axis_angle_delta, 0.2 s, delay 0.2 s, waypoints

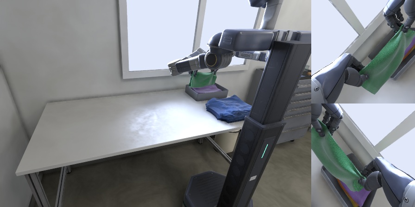R 610 -215 1051, 5 2 -100, 93 37 5, 3, tips 15 34 124, 21 53 126, 2 52 127, -13 48 122, -28 49 109. L 601 -13 1053, 5 -1 -100, -96 28 -5, 3, tips 20 -35 124, 21 -55 127, 3 -51 127, -12 -48 122, -28 -49 110. Base. Camera -616 804 1491, 83 -32 -46, -34 -94 4

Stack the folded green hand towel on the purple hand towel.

right position: 0.0 -0.3 0.0; rotation: -0.51 0.34 -0.79 0.5; gripper: 0.0; thumb: 0.6 4.4 -2.4; index: -0.3 -2.8 -1.4; middle: 0.3 -1.7 -0.9; ring: 0.0 -0.1 0.0; little: 0.0 0.0 0.0
left position: 0.0 0.3 0.2; rotation: 0.79 0.30 0.54 0.4; gripper: 0.0; thumb: 0.2 -4.4 -2.5; index: -0.3 3.1 -1.5; middle: 0.3 1.7 -1.0; ring: -0.1 0.0 0.0; little: 0.0 -0.1 0.0
base: 4.3 -6.9 -3.1
